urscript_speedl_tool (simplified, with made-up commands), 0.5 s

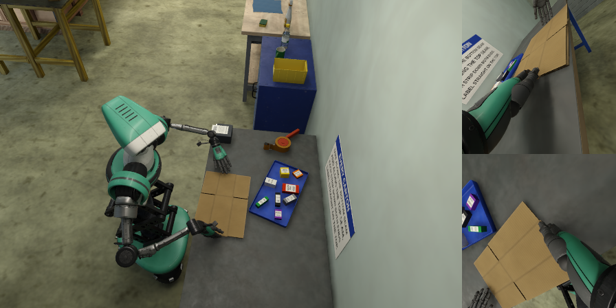R -46 1584 873, 22 40 89, 35 82 -45, 28, tips 56 104 74, 27 143 97, 4 150 106, -16 143 100, -40 123 85. L -20 1693 1339, 19 97 -16, -35 22 91, 28, tips 55 -104 74, 27 -143 97, 5 -150 107, -17 -145 97, -39 -121 88. Base. Camera 2457, 2 76 65, 100 -3 0

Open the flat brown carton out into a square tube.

right: speedl(in_tool([0.003, -0.007, -0.009, 0.01, 0.04, 0.04]), a=5)
right: rq_move(172)
right: set_thumb([0.000, 0.000, 0.000])
right: set_index([0.000, 0.000, 0.000])
right: set_middle([0.001, 0.002, -0.003])
right: set_ring([-0.002, 0.002, -0.005])
right: set_little([0.000, 0.000, 0.000])
left: speedl(in_tool([-0.026, 0.013, -0.003, -0.05, 0.03, 0.08]), a=5)
left: rq_move(181)
left: set_thumb([0.000, 0.000, 0.000])
left: set_index([0.000, 0.000, 0.000])
left: set_middle([0.000, 0.000, 0.000])
left: set_ring([0.000, 0.000, 0.000])
left: set_little([0.000, 0.000, 0.000])
set_base([0.000, 0.000, 0.000])
